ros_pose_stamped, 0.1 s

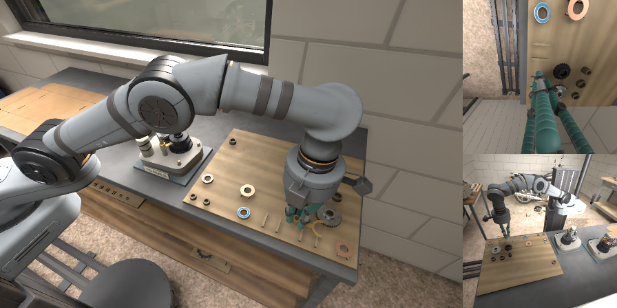R 327 -581 70, 0 0 -100, 66 75 0, 16. Base. Camera 27 -577 557, 63 33 -70, 43 -90 -4
pose: {position: {x: 0.3269, y: -0.5810, z: 0.0703}, orientation: {x: -0.351, y: -0.936, z: -0.001, w: 0.003}}
gripper: {position: 0.0164}
base: {forward: 0.0000, left: 0.0000, turn_left: 0.000}

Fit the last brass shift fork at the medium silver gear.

pose: {position: {x: 0.3318, y: -0.5531, z: 0.0832}, orientation: {x: -0.286, y: -0.958, z: -0.004, w: 0.002}}
gripper: {position: 0.0087}
base: {forward: 0.0000, left: -0.0001, turn_left: 0.000}
